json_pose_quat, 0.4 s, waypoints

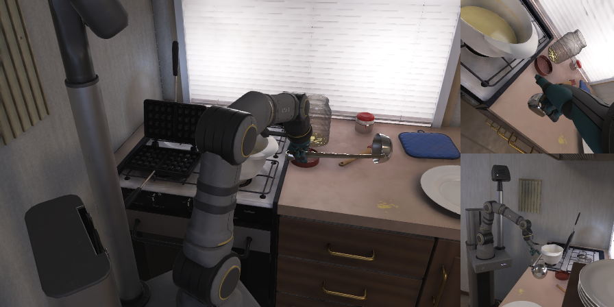R 445 208 102, -13 -28 -95, 78 56 -27, 0, tips 55 81 66, 19 36 49, 4 39 48. Camera -168 -510 730, 42 74 -52, 86 -50 -3
{"arm": {"position": [0.445, 0.208, 0.102], "rotation": [0.005, 0.442, 0.883, -0.154], "gripper": 0.000, "thumb": [0.055, 0.081, 0.066], "index": [0.019, 0.036, 0.049], "middle": [0.004, 0.039, 0.048]}}

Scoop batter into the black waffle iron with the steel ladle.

{"arm": {"position": [0.411, 0.264, 0.179], "rotation": [-0.146, 0.457, 0.871, -0.103], "thumb": [0.054, 0.080, 0.067], "index": [0.019, 0.039, 0.047], "middle": [0.004, 0.042, 0.044]}}
